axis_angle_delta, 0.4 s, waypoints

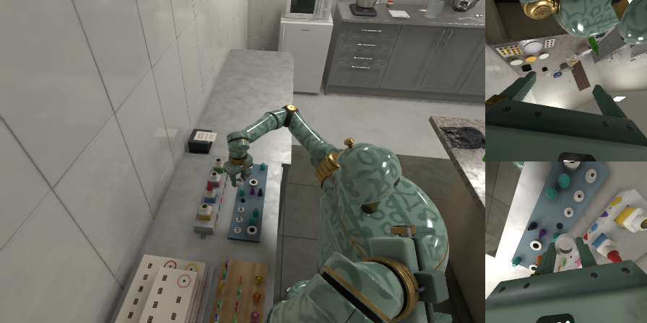R 414 -364 980, 0 0 -100, 85 53 0, 39. L 183 264 1436, -84 -25 -48, -5 -84 54, 110. Base. Camera 483 421 1846, -8 -72 -69, -99 11 0

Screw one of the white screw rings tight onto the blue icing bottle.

right position: 10.5 -0.6 3.3; rotation: 0.00 0.00 1.00 16.7; gripper: 3.3
left position: 0.0 0.0 0.0
base: 0.0 0.0 0.0
